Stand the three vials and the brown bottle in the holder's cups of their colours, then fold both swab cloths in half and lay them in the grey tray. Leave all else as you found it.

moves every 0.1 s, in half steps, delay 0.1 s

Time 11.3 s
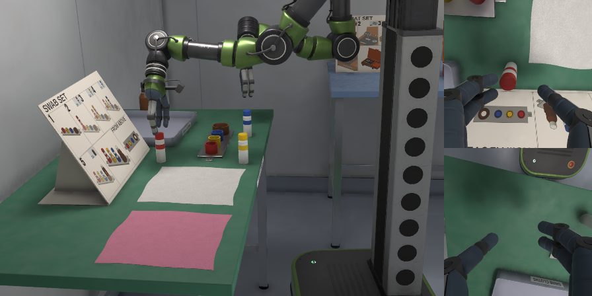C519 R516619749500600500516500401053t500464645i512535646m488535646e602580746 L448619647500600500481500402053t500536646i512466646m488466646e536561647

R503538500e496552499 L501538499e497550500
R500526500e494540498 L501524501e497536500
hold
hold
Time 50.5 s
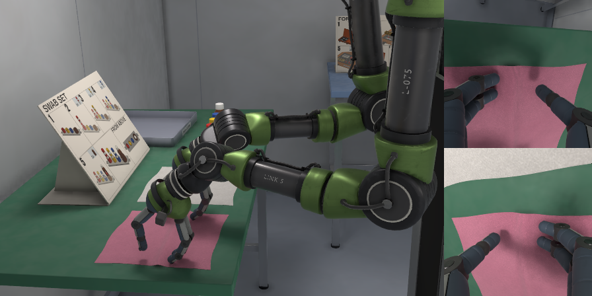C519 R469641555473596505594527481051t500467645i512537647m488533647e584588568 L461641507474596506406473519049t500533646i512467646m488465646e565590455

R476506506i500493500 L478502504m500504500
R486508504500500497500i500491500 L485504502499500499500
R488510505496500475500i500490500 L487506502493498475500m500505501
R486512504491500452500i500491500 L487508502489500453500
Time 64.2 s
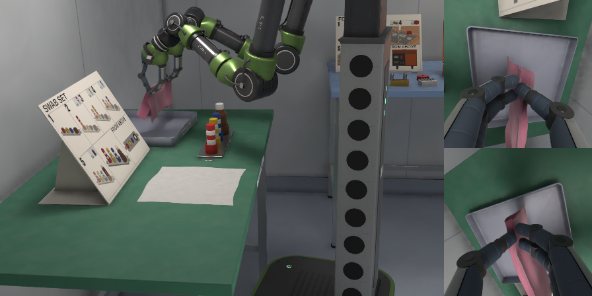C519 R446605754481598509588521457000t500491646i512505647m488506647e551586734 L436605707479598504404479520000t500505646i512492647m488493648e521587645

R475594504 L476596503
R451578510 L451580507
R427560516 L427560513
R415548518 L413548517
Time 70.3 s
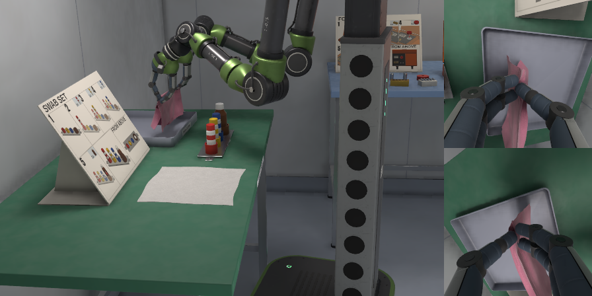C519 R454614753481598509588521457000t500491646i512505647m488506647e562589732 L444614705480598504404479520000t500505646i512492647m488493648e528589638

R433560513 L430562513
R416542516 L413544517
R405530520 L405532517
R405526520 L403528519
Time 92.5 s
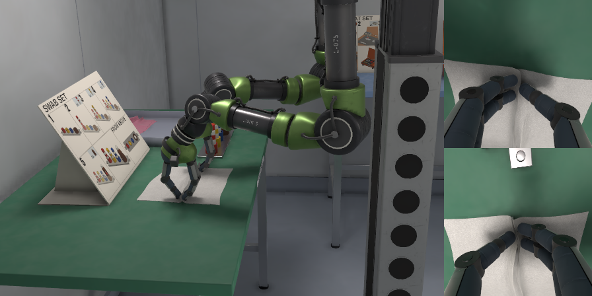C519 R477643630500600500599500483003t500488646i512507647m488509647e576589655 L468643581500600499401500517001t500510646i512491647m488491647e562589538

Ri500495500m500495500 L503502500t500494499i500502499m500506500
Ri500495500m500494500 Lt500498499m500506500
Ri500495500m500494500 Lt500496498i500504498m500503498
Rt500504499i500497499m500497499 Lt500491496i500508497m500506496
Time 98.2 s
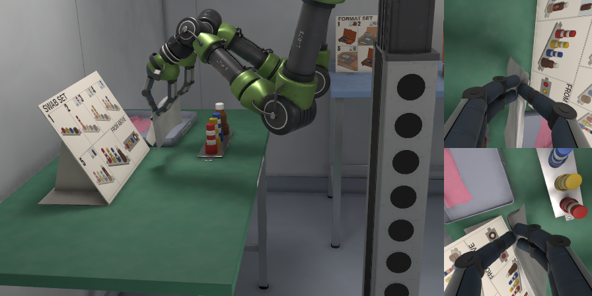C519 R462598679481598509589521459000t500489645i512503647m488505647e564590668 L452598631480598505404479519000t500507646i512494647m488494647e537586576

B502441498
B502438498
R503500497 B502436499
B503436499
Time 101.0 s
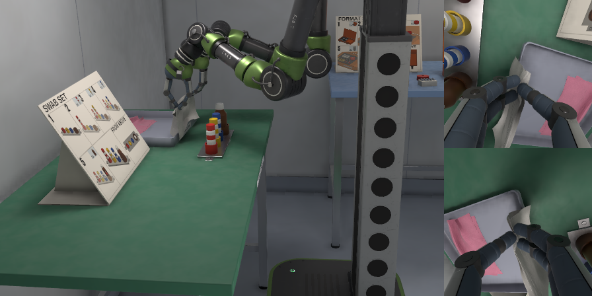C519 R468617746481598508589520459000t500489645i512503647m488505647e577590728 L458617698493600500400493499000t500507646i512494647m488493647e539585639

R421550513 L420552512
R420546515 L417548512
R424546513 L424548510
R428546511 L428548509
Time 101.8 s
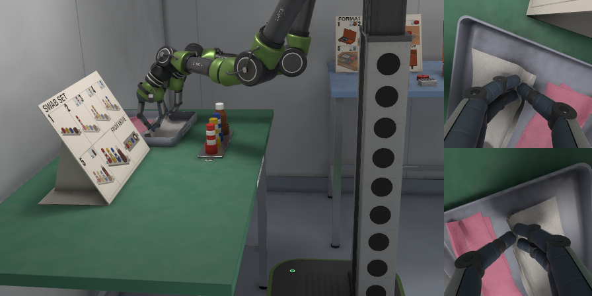C519 R442636751482598508589520459000t500489645i512503647m488505647e553587730 L432636703496600500400496494000t500507646i512494647m488493647e519574651

R470524503 L469526502500500500500
R487512499
hold
hold
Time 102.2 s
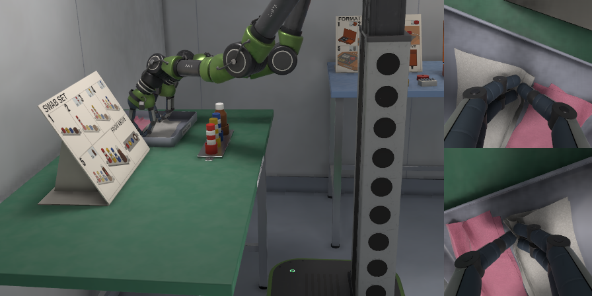C519 R436640752481598508589520459000t500489645i512503647m488505647e549586731 L427640704497600500400497494000t500507646i512494647m488493647e515571653

hold
R503500497t500513494i500490495m500489495 Lt500485493i500511495m500511495
R501498496t500504497i500500498m500499498 L500500494t500495496i500502497m500502497
Rt500488500i500518500m500517500 L501498496t500514500i500484500m500485500
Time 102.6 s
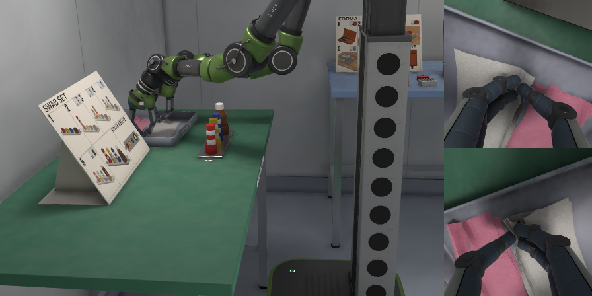C519 R436640752481598508589521459000t500489645i512503647m488505647e549586731 L427640704496600500400496494000t500507646i512494647m488493647e515571653

R503496497t500476500i500525500m500522499 Lt500525500i500479500m500474500
R502494494t500475501m500527500 L503496497t500525500i500473500m500474500
R502490494t500484500i500520500 L503490497t500518500i500481500
R502472494t500494500i500512500 L503472497
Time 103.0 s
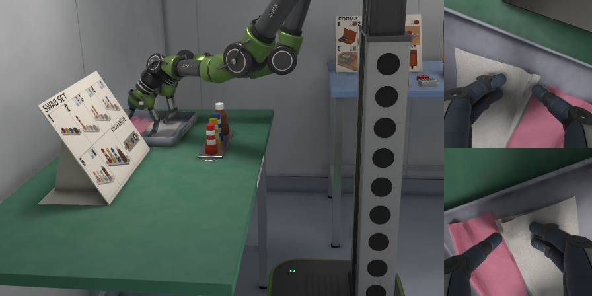C519 R436640752481598508589521459042t500467646i512525647m488528647e549586731 L427640704496600500400496494042t500530646i512472647m488470647e515571653

R503448497 L504448498t500504500
R511414497499500499500 L513414498m500499500
R525388496498500496500 L528388495
R558380492497500489500 L559380491500500497500
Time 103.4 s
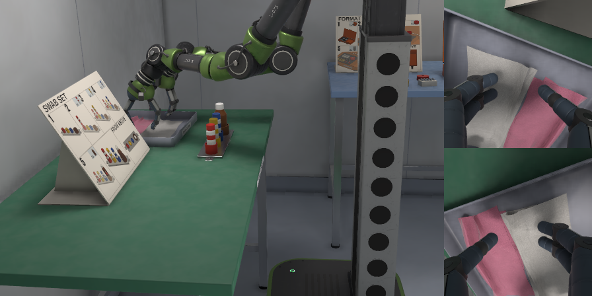C519 R438627752482598508589520459054t500464646i512535647m488535647e549586731 L428627703496600500400496494054t500536646i512465647m488465646e517573652

R589386488492500482500 L590388486
R610400485490500478500 L611402483500500494500
R614412483489500477500 L615414482500500494500
R595430486492500479500 L598432486
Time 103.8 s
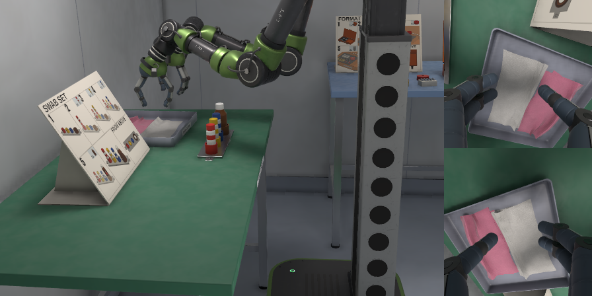C519 R452611750491599504590510459054t500464646i512535647m488535647e553587731 L442611702498600500400498494054t500536646i512465647m488465646e524577649

R572450489493500483500 L573452487
R541472493497500489500 L541474493498500496500
L520488496
hold
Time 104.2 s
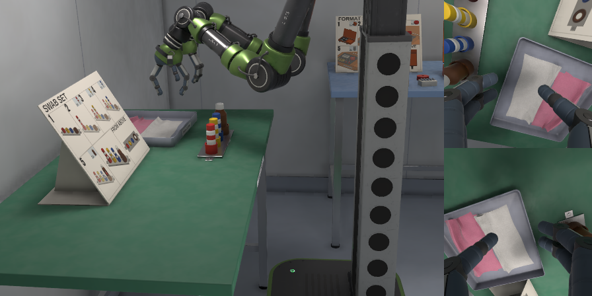C519 R463603748499600500591501458054t500464646i512535647m488535647e556588731 L454603700500600500400500494054t500536646i512465647m488465646e530580647

hold
hold
L501498499
hold
R503498497
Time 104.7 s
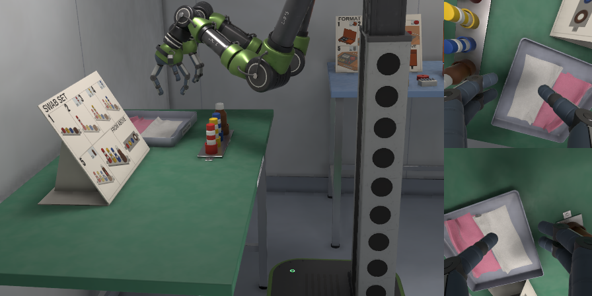C519 R463603748500600500591500458054t500464646i512535647m488535647e555588731 L454603700500600500400500494054t500536646i512465647m488465646e530580647

R504498496 L501498496
hold
hold
hold
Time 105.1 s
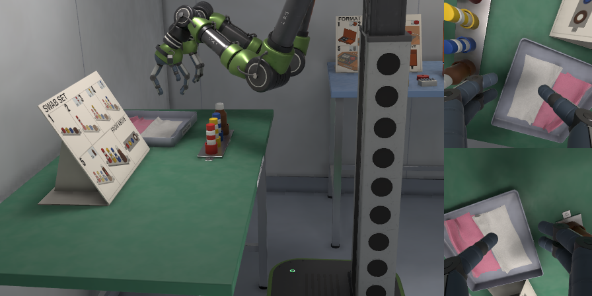C519 R464603748500600500591500458054t500464646i512535647m488535647e556588731 L454603700500600500400500494054t500536646i512465647m488465646e530580647

hold
hold
hold
hold
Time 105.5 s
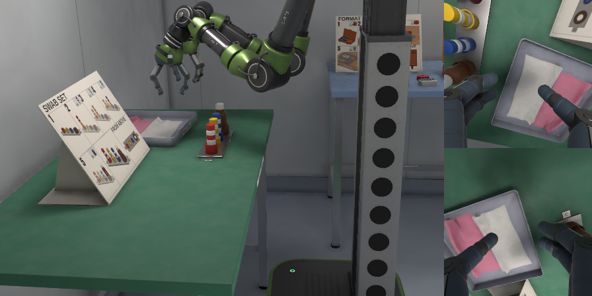C519 R464603748500600500591500458054t500464646i512535647m488535647e556588731 L454603700500600500400500494054t500536646i512465647m488465646e530580647

hold
hold
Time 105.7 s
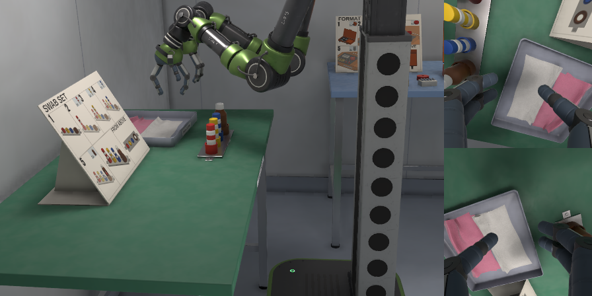C519 R464603748500600500591500458054t500464646i512535647m488535647e556588731 L454603700500600500400500494054t500536646i512465647m488465646e530580647

hold
hold
hold
hold
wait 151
done
